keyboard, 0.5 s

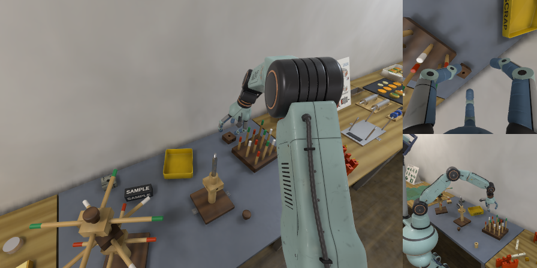R 137 555 649, -21 97 12, -72 -24 65, 69, tips 0 -27 147, 43 25 146, -44 25 147. Base. Head -29 42. Camera 730, 0 67 74, 100 0 0

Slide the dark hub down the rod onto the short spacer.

> d20 f65 w73 k2 e10 l4 x1
